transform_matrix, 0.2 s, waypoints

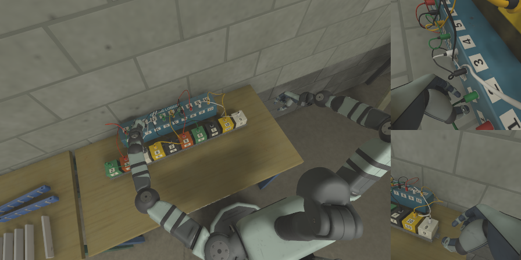R 510 -305 1066, 7 57 -82, 99 -13 -1, 16, tips 13 20 104, 12 59 105, 6 37 63, -8 34 55. L 757 389 953, 59 49 -64, -65 76 -1, 12, tips 13 -22 104, 13 -56 105, 5 -37 60, -8 -35 53. Base. Camera 119 223 1915, 45 -12 -89, -37 -93 -6
right matrix: 0.112 0.991 0.068 0.510 0.809 -0.131 0.572 -0.305 0.576 -0.009 -0.817 1.066; gripper: 0.016; thumb: 0.013 0.020 0.104; index: 0.012 0.059 0.105; middle: 0.006 0.037 0.063; ring: -0.008 0.034 0.055
left matrix: -0.483 -0.645 0.592 0.757 -0.418 0.764 0.491 0.389 -0.769 -0.010 -0.639 0.953; gripper: 0.012; thumb: 0.013 -0.022 0.104; index: 0.013 -0.056 0.105; middle: 0.005 -0.037 0.060; ring: -0.008 -0.035 0.053
base: 0.000 0.000 0.000

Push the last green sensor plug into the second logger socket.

right matrix: 0.113 0.991 0.067 0.511 0.809 -0.131 0.573 -0.305 0.577 -0.011 -0.817 1.066; thumb: 0.013 0.019 0.105
left matrix: -0.484 -0.645 0.591 0.757 -0.419 0.764 0.491 0.389 -0.769 -0.010 -0.639 0.957; gripper: 0.017; thumb: 0.013 -0.019 0.104; index: 0.013 -0.059 0.105; middle: 0.005 -0.037 0.061; ring: -0.008 -0.035 0.055
